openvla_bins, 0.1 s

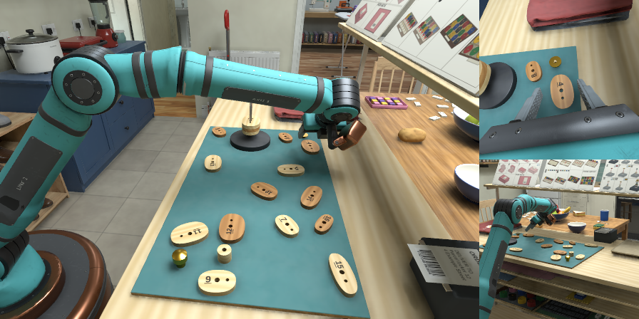R 229 -80 893, -4 27 96, 100 -3 5, 68. Camera 461, 0 -86 -52

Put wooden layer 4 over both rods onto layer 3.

128 131 131 128 128 128 158
